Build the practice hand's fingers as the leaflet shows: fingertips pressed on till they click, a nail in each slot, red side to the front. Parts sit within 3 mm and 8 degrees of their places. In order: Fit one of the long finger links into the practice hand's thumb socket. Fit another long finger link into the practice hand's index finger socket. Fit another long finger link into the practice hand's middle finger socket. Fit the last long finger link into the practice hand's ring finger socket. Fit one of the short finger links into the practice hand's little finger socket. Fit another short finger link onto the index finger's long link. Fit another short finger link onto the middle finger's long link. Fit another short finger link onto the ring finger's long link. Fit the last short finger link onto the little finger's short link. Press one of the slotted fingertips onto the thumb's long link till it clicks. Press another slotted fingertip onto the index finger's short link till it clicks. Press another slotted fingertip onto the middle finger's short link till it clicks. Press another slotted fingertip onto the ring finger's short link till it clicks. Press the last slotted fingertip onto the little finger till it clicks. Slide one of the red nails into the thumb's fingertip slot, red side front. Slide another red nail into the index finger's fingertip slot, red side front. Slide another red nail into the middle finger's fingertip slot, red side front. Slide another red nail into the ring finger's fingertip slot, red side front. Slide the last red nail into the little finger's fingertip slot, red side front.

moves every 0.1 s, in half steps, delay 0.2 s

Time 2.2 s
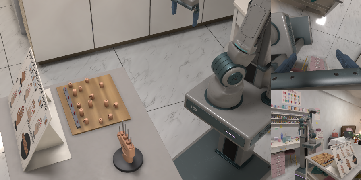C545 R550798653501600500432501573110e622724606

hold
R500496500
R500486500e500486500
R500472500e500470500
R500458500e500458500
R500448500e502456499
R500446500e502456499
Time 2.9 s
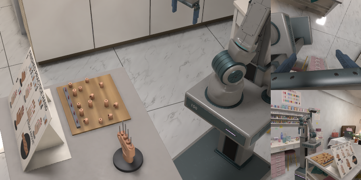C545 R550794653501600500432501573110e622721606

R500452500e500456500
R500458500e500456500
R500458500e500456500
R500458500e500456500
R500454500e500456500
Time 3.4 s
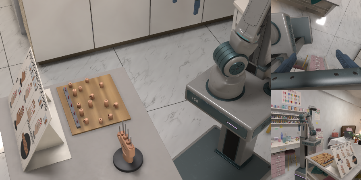C545 R550782653501600500432501573110e622710606

R500454500e500456500
R500456500e500456500
R500458500e500456500
R500460500e500456500
R500466500e498456501
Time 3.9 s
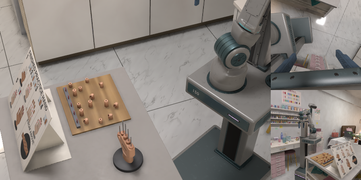C545 R550770653501600500432501573110e622699606

R500478500e498464501
hold
hold
hold
hold
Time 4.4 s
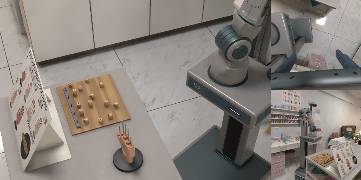C545 R550764653501600499432501573110e622690606

hold
B501500497
B505500487
B510500471
B517499452
B521499438
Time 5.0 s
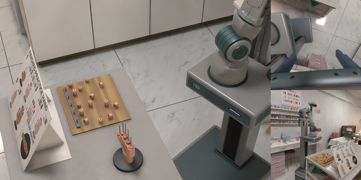C545 R550764653501600499432501574110e622690605

B525498430
B526498428
R501500502 B526498429
B523499436
B519499446
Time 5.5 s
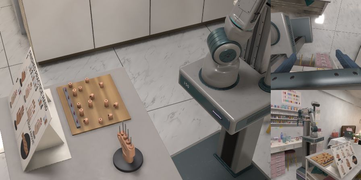C545 R554764656500600499449501586110e614690594

B514499461
R500498500 B508500478
hold
R500500500
hold
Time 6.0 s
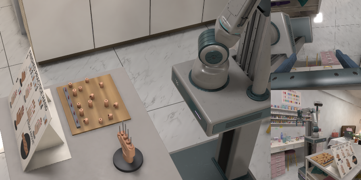C545 R557764658500600499465501594110e606690587

hold
hold
hold
hold
R489500492500500500460
R476502478501500502460
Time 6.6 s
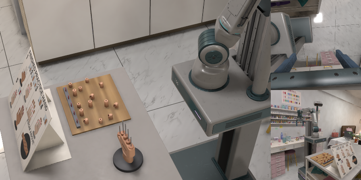C545 R557764658500600499465501594110e606690587

R455506457501500502460
R435508438500502500461
R416510421500506500500
R403510409500512500500
R399510404500522500500
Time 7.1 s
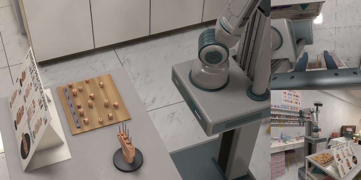C545 R549765650500600500465500594032e606690585

R398510402498534501500
R396512403498546501500
R396512403499556503500
R398512402499566503500
R398510402498570501500
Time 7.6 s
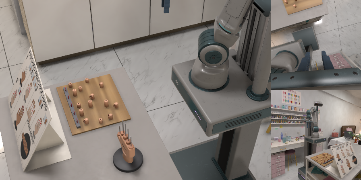C545 R522768624501600501493499600031e594686583

R396510403496572502500
R394512404497574504500
R396512403499574503500
R396510403498574501500
R395510402498572501500
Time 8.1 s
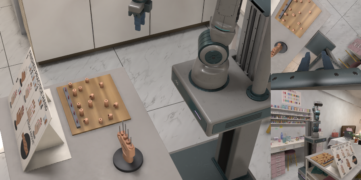C545 R498771602500600500546499589031e579683582

R395510402498572501500
R395510402499572503500
R394510404499574503500
R394512404499574503500
R396512403498574501500
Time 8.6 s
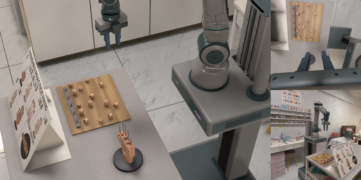C545 R472774578501600501590499544031e554684581

R396512403498574501500
R394510404499572503500
R395510406499572503500
R396510403499570503500
R395512406498562501500
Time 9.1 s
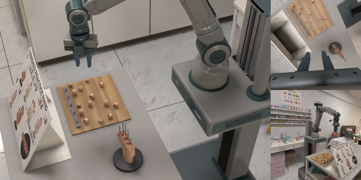C545 R446777554501600500598499482031e528693573

R397512405500552500500
R407510416500540500500
R421508427501530502500
R444506452499518503500
R467504472
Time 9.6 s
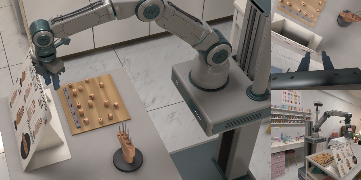C545 R421779530501600500577499436031e504714557

R485500487
R493498495
R496500497500500500500
hold
R500500500
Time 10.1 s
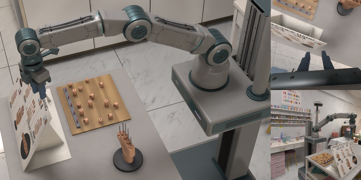C545 R413780522500600500572500430031e495727552

hold
R501500502
R507508510
R516516519
R532532538501500502500
R544546554
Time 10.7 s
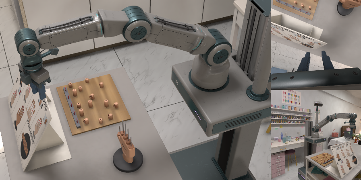C545 R413781523500600500572500430031e496726552

R554558567
R559564572
R559568572500496500500
R559568572500494500500
R557570573502492499500e520474537
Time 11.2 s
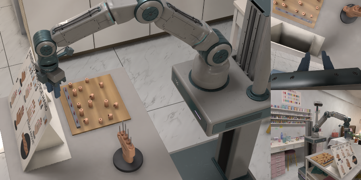C545 R425795538499600500572500430031e508709560

R555572573502492499500
R552576571499492498500
R548578568499492498500
R547580566500492500500
R549580565502492499500
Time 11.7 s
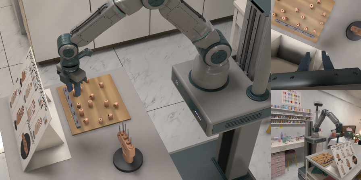C545 R438811555500600500576500435031e511704567

R549580565500492500500
R548580563500492500500
R550582563500492500500
R550582563500492500500
R548578559
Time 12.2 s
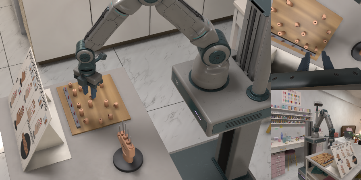C545 R451832571500600500581500441031e508706574

R544570554
R532550538
R517530523
R510514511
R504506505
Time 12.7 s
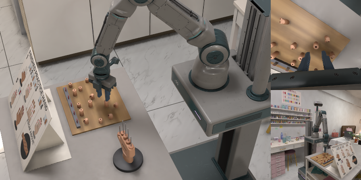C545 R462851585500600500583500444031e501713583

R501502502
hold
hold
hold
R500508500
R500518500
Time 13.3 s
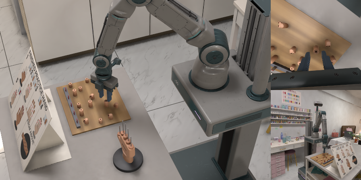C545 R463852586500600500583500444031e500713583

R503530501e480520505
R503536501e478526506
R502532499e480522505
R500522500e487518502
R500510500e494508501
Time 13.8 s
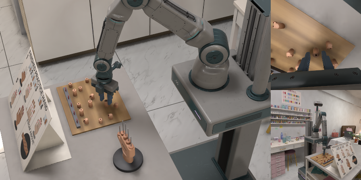C545 R464859586500600500583500444031e496718584

R501508502e496506500
Re498502501
hold
hold
hold
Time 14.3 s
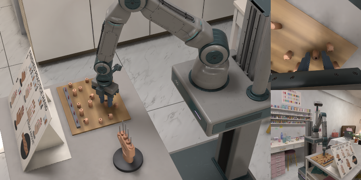C545 R464861587500600500583500444031e495720584

R500500500500500500481
hold
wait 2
R500492500500500500493
R500478500502500499504
R501454497
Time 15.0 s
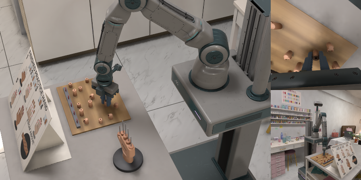C545 R464861587500600500583500444017e495720584

R503430492
R506408484e561436493
R510400475500498500500
R512400465500492500500
R515404453500482500500
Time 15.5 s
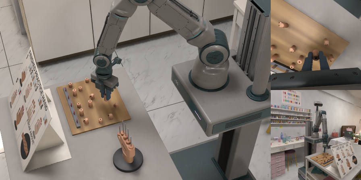C545 R464847585500600500583500444017e503710582

R516406446500470500500
R519410442499458498500
R520412440499450498500
R520416435500446500500
R523426427500446500500
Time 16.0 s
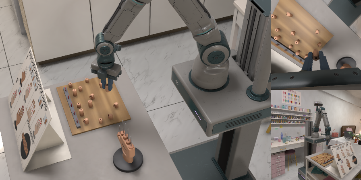C545 R468823573500600500592501461017e523695578

R527442416500446500500
R530462406502446499500
R531482399502446499500
R531496399499448498500
R531504403499454498500
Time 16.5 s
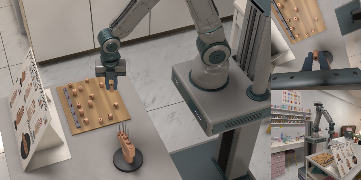C545 R474806554499600501600501508017e537689575

R526504421497466499500
R518502445498480501500
R509500472500490500500e492502497
R503500488500496500500
R500502496
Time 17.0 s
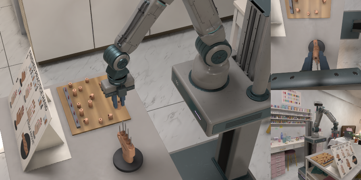C545 R481806532500600500591500542017e536690569

hold
hold
hold
R498510501
R498524501
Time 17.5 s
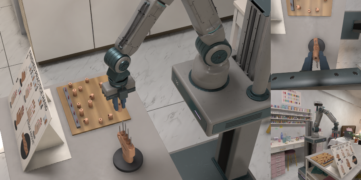C545 R481806530500600500590500543017e535690569

R496542502
R495552503
R497558504
R499556503
R498544501
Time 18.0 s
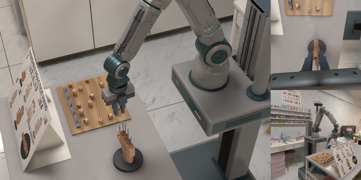C545 R480815531500600500590500543017e530692567

R500530500
R500516500
R500508500
hold
hold
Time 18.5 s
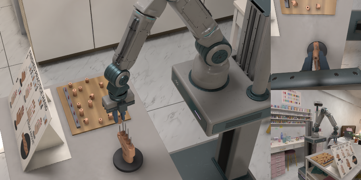C545 R480824531500600500590500543017e524696564

hold
R501506502
R501512502501500497500
R501516502
R500514500
R500514500
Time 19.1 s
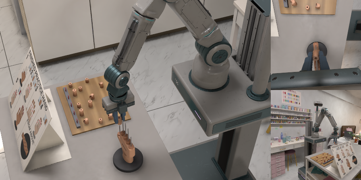C545 R480826531501600501590499543017e523697564

R500516500
R500530500
R500544500
R500552500
R500548500
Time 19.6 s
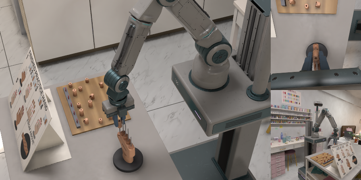C545 R480831531501600501590499543017e520699562

R500532500
R500514500
R500504500
hold
hold
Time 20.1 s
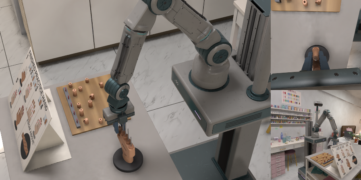C545 R480840531501600501590499543017e514704558

hold
R500500500500500500514
hold
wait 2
R500492500
R500478500499500503500
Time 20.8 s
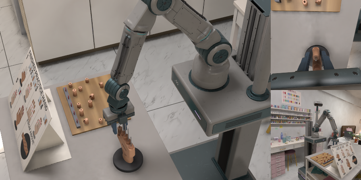C545 R480840531501600501590499543031e514705558

R499454503
R500428504e541462536
R491412513
R480408532
R467430556
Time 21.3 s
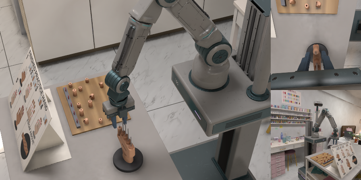C545 R480829531500600500590500543031e519700562

R454466575
R446504586
R443530589
R447546585
R452558581
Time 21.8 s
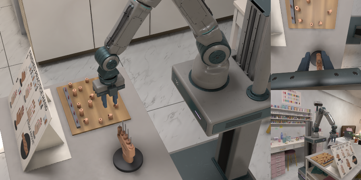C545 R470819548500600500590500543031e525695573

R454566575
R454568575e438546538
R453568573
R453568573
R457568572
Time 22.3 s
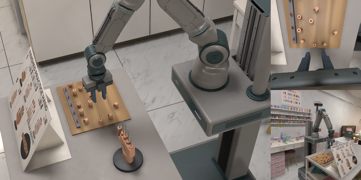C545 R458834568500600500590500543031e510704581

R459564568
R467552556
R478534537
R487518519
R494508510
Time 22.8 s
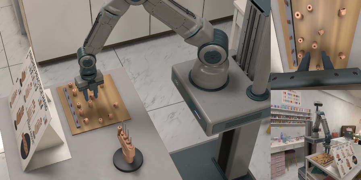C545 R447850585500600500590500543031e496719592

hold
hold
R500500500
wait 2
R500508500
R500518500
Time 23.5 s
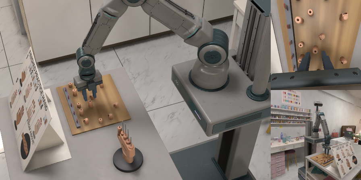C545 R447852586500600500590500543031e495720592

R498532501
R498540501
R498536501
R499524498
R499512498
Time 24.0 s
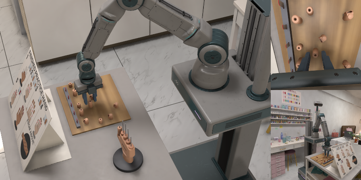C545 R446858587500600500590500543031e492724592

R500506500
hold
hold
R502500499
hold
hold
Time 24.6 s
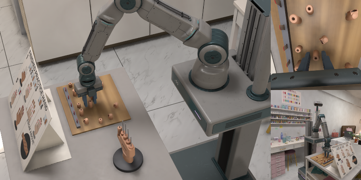C545 R446861586500600500590500543031e491726592

hold
R500500500500500500481
hold
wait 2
R500492500500500500492
R500480500
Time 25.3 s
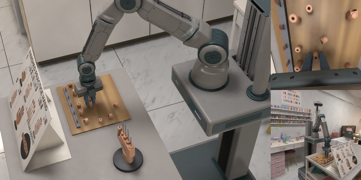C545 R446861586500600500590500543018e491726592

R501456497e521470508
R505430493
R510410484
R518404469
R528408456
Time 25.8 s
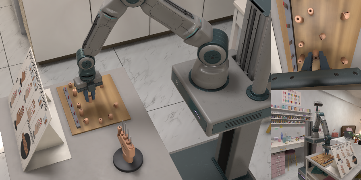C545 R447850586500600500590500543018e495720592

R533416444
R539422437
R540426435
R541428434
R541428432
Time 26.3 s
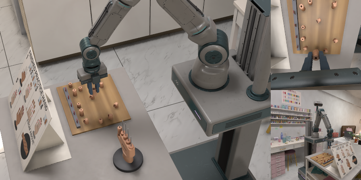C545 R454828573500600500590500543018e510704586

R542430431e559464480
R543436428
R546446425
R549458417
R553472412
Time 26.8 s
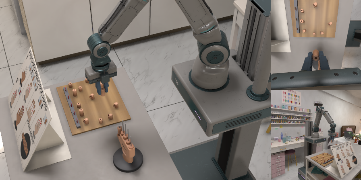C545 R465811555500600500590500543018e525694579

R555488412
R553498412
R552504413
R543504428
R530502452
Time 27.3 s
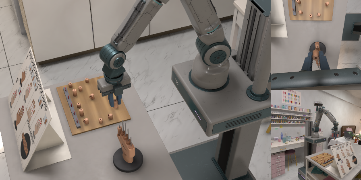C545 R478806533500600500590500543018e534691571

R515500475
R507500488
hold
R501500497
hold
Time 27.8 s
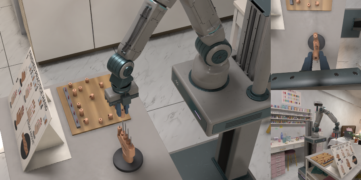C545 R484807523500600500590500543018e535691567

hold
R500508500502500499500
R498516501
R498520501502500499500
R500518500
R502516499
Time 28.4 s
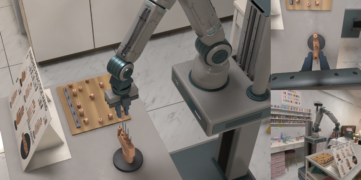C545 R484809523500600501590499543018e534691566

R500518500
R500530500
R500544500e470516492
R500552500
R500552500
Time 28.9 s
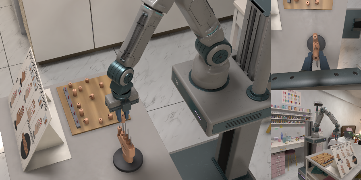C545 R484816523500600502590499543018e529694564

R500552500
R500548500
R500534500
R500516500
hold
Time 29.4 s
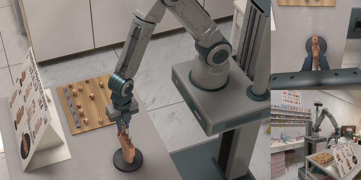C545 R484828523500600502590499543017e522698561

hold
hold
R500500500500500500511
hold
hold
hold
